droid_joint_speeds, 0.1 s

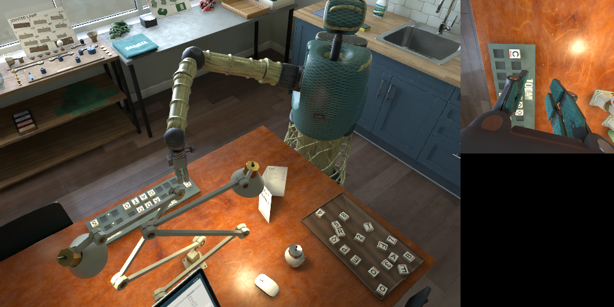R joints 126 54 44 87 -69 -77 68, 801 -488 201, 1 -1 -100, 72 69 0, 43. Torso joints 571. Base. Camera 1584 134 1301, -64 -30 -71, -40 92 -3

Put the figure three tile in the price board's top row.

[0.35, 0.02, -0.07, 0.51, 0.06, -0.09, 0.66, 0.61, -0.001, 0.000, 0.000, 0.00]
